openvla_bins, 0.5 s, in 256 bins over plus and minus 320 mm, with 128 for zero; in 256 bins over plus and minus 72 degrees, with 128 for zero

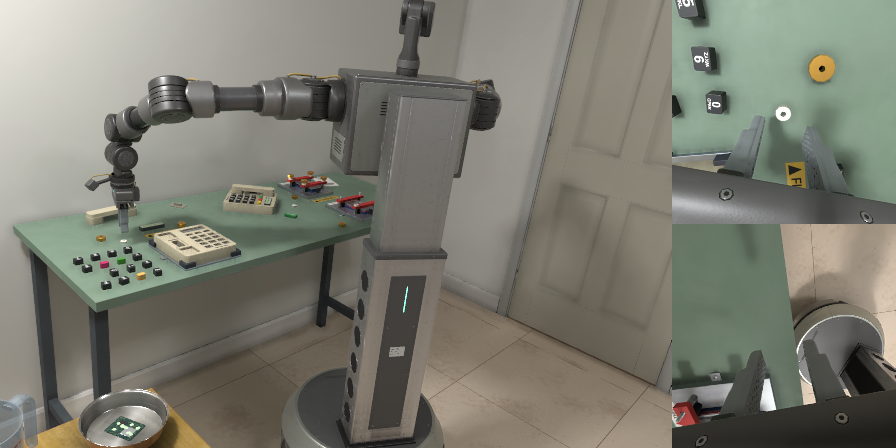R 279 -123 2125, -10 93 35, 76 30 -58, 38. L -619 4 1640, -10 93 35, -44 -35 82, 38. Base. Camera 692, 10 -93 -35

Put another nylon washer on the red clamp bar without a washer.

128 128 128 128 128 128 87 127 138 131 128 128 128 87 128 128 128
